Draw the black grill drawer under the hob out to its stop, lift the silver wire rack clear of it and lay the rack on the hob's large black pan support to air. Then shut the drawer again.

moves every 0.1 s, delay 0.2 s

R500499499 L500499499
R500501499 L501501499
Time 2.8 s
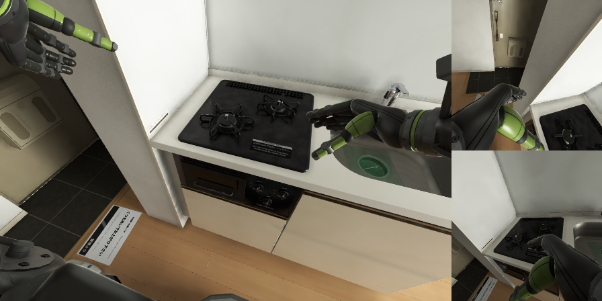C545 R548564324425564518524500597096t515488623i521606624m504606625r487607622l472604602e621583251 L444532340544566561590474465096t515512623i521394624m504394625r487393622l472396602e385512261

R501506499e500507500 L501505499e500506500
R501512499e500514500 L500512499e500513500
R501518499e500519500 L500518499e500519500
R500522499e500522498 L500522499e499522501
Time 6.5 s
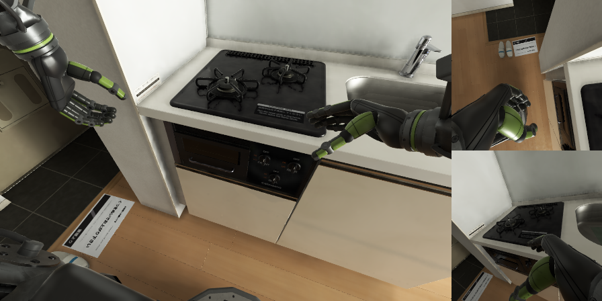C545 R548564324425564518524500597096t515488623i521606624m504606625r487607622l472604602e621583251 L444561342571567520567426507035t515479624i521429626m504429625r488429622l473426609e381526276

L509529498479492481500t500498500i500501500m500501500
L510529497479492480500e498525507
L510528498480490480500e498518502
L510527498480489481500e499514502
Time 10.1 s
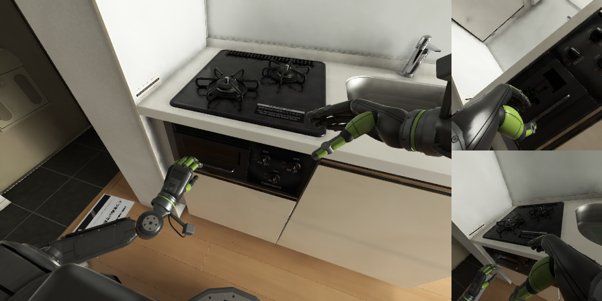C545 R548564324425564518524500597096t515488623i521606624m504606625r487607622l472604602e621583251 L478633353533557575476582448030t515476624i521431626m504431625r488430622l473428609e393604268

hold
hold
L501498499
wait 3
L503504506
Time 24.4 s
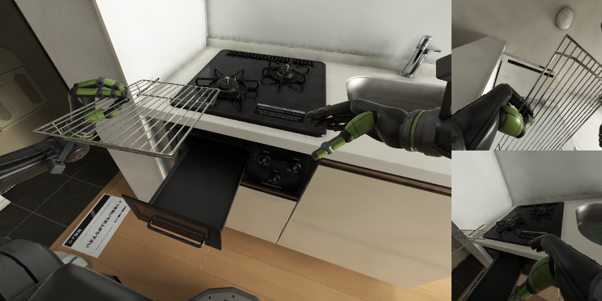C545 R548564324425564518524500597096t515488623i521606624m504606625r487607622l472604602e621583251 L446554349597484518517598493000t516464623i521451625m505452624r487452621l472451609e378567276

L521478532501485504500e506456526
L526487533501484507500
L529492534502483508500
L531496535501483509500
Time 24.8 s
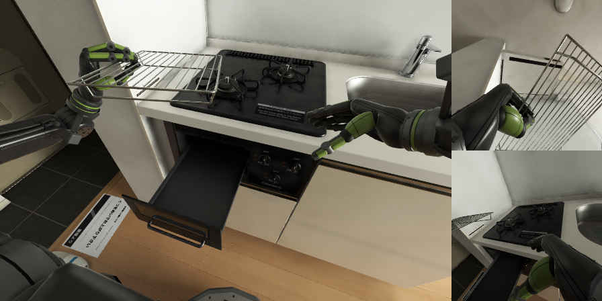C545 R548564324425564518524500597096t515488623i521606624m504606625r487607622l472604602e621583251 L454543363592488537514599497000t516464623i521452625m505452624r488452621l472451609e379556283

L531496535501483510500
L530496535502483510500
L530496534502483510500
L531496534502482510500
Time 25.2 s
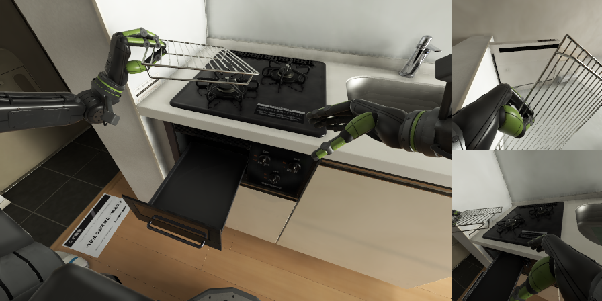C546 R548564324425564518524501597096t515488623i521606624m504606625r487607622l472604602e621583251 L466542379582500557500600501000t516464623i521452625m505452624r488452621l472451609e388537296

L530495534502482510500
L531495535502483509500
L530495534502483509500
L527500530501484509500t502467484i497526484m500509494
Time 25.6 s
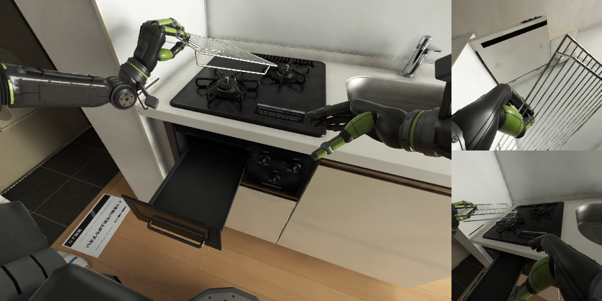C546 R548564324425564518524501597096t515488623i521606624m504606625r487607622l472604602e621583251 L479542395565509575484599501000t516464623i521452625m505452624r488452621l472451609e399530307

L523504525500486509500
L516512517499490507500e526494514
L510518509498493505500
L505517503498496503500
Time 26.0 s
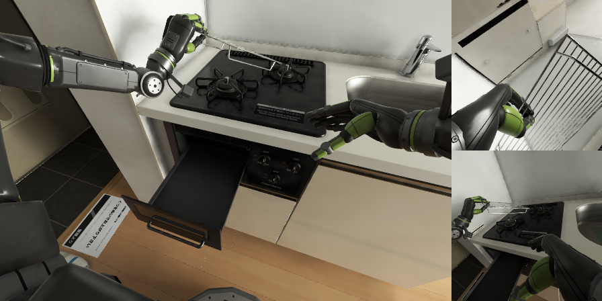C546 R548564324425564518524501597096t515488623i521606624m504606625r487607622l472604602e620583250 L489544408547517587471596497000t516465623i521452625m506452623r488452621l472451609e412525315

L502510500499498502500
L501504499
hold
L500498499
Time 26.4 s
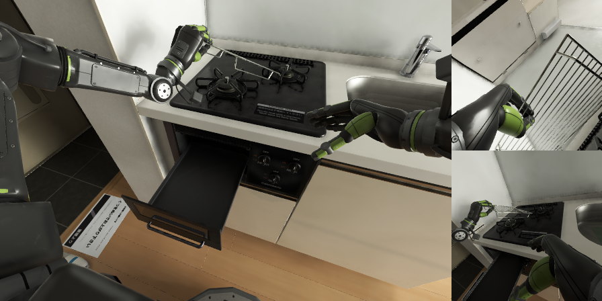C546 R548564324425564518524500597096t515488623i521606624m504606625r487607622l472604602e621583250 L491551409541522588466594493000t516465623i521452625m506452623r488452621l472451609e417525318

hold
Li497526484r500502499l502501500
hold
hold
L500498498
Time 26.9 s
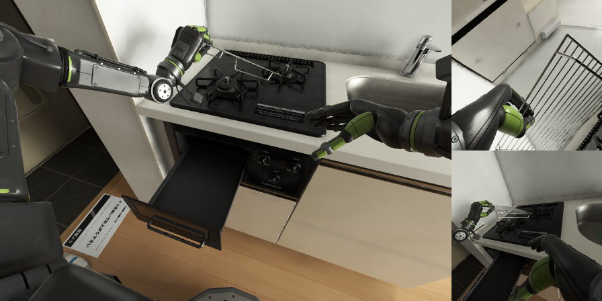C546 R548564324425564518524500597096t515488623i521606624m504606625r487607622l472604602e621583250 L491552409541522588466594493000t516465623i521452625m506452623r487452621l473451609e418525319

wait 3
L501501497
L502506496500499499500
L502511495499498498500
L502514494498498497500
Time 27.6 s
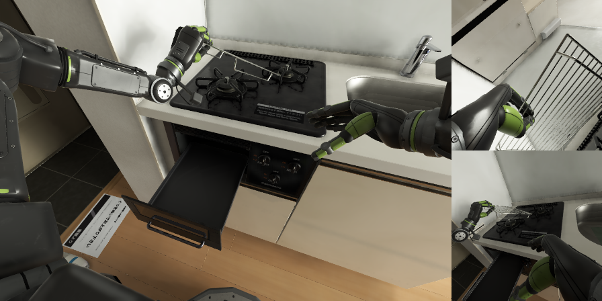C546 R548564324425564518524500597096t515488623i521606624m504606625r487607622l472604602e621583250 L491552409541522589466594493000t516465623i521452625m506452623r487452621l473451610e417525319

L501515494494497497500
L498515494490496496500
L496514493487496495500
L495514494485496495500
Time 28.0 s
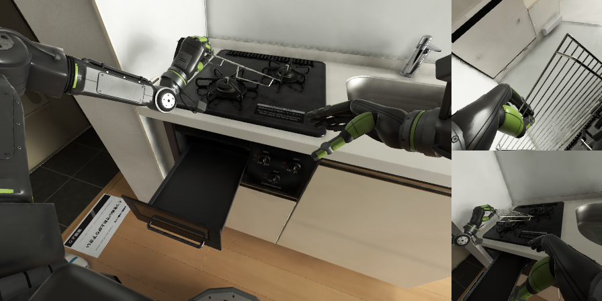C546 R548564324425564518524501597096t515488623i521606624m504606625r487607622l472604602e621583250 L491558407539525589470594487000t516465623i521452625m506452623r487452621l473451610e418527320

L495515494485497495500l499501499
L495515494486497495500t501474490i498520489m499507496
L496513495490497497500t500490497i499507497m500502499r500501500l500499500
L498511497495499499500t500500499i500498500m500498500r500499500
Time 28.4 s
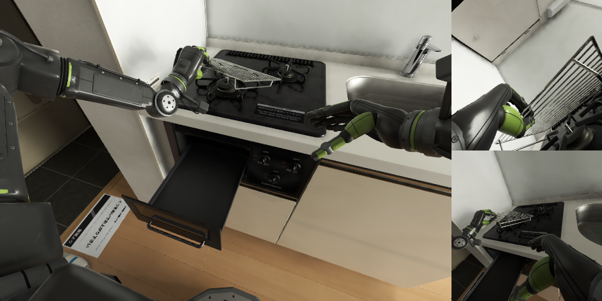C546 R548564324425564518524500597096t515488623i521606624m504606625r487607622l472604602e621583250 L489566405536540584478591466000t516466623i521453624m506453623r487452621l474452609e415527318

L499511498497500500500t500502499i500496500m501496500r500496500l501496501
L498510498t500503499i501493501m501494501r500494500l500494501
L499509498499500501500t500511500i500481501m501481502r500475502l499479501
L499509497499500501500t500512501i500481501m499484502r500482500l499480500
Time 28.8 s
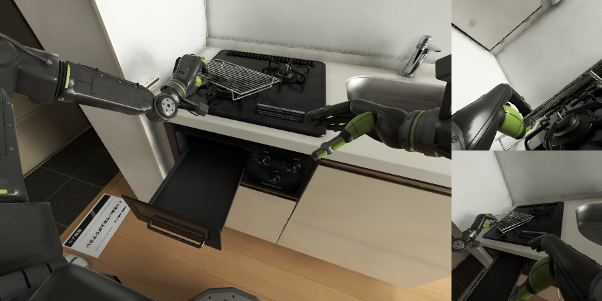C546 R548564324425564518524500597096t515488623i521606624m504606625r487607622l472604602e621583250 L488572403535548581481588456004t515470624i520452624m506451623r487451621l474451609e415528318

L499509497t500511500m498487501r501490499l500487499
L499509498499500500500t500506500r500497499l500494499
L499507499r500498500
L499504497t500500501
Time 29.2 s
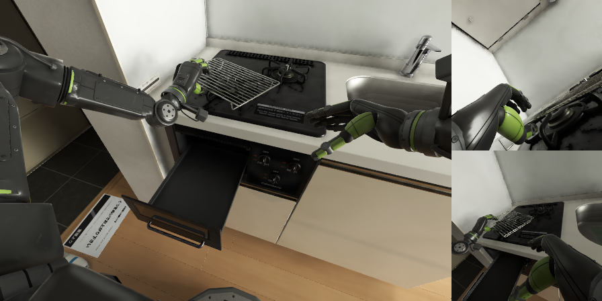C546 R548564324425564518524501597096t515488623i521606624m504606625r487607622l472604602e621583250 L488577403535549580480587455035t515482624i521432625m505433625r487432622l473430609e415529319

L497502492t500496501
L495500486t500492500
L491499479t500492500
L488499473
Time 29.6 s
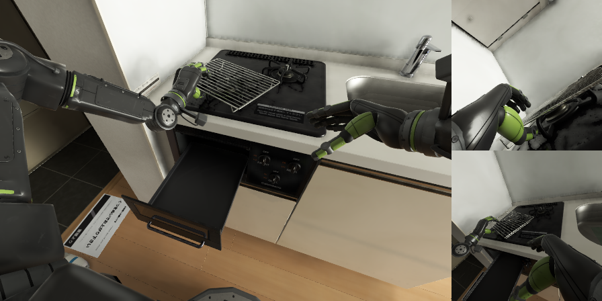C546 R548564324425564518524500597096t515488623i521606624m504606625r487607622l472604602e620583250 L487579401535550579480587454038t515484624i521431625m505431625r487430621l473428609e415530319

L486497467
L485496464
L487495467499500501500
L490495474
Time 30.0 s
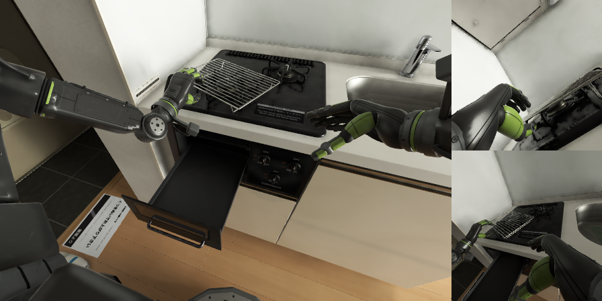C546 R548564324425564518524500597096t515488623i521606624m504606625r487607622l472604602e621583250 L482579390535549580480587455030t515476624i521431625m505431625r487430621l473428609e406530314

L494496484500500500500
hold
hold
hold
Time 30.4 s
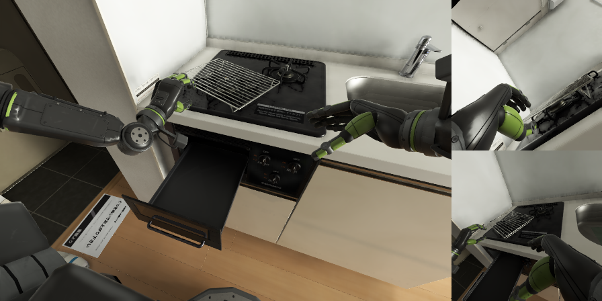C545 R548564324425564518524500597096t515488623i521606624m504606625r487607622l472604602e621583251 L477577380534550579480587454030t515476624i521431625m505431625r487430621l473428609e398531307

hold
hold
Le503496501
L501499499e507490503
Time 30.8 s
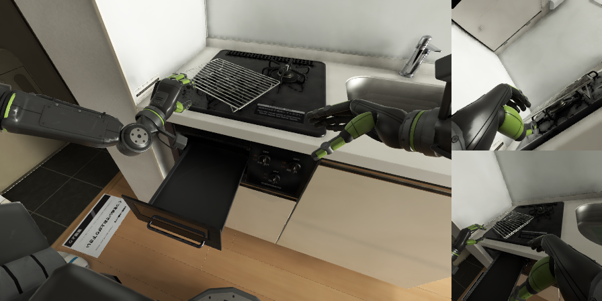C545 R548564324425564518524501597096t515488623i521606624m504606625r487607622l472604602e621583251 L477577380535550579480587454030t515476624i521431625m505431625r487430621l473428609e398531306

Le510486504
R501499499 L499499496e508487502
L495501490501501499500e498496497
L490504480502503499500
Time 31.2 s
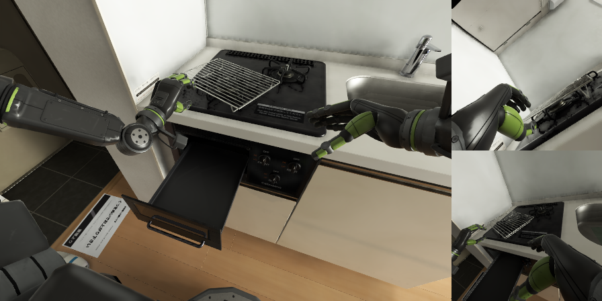C545 R548564324425564518524500597096t515488623i521606624m504606625r487607622l472604602e621582251 L477577380535550579480587454030t515476624i521431625m505431625r487430621l473428609e400528307

L482508468503505499500
L478510460504505498500
L478510460504505497500e469522466
L481511461503506498500e479510471
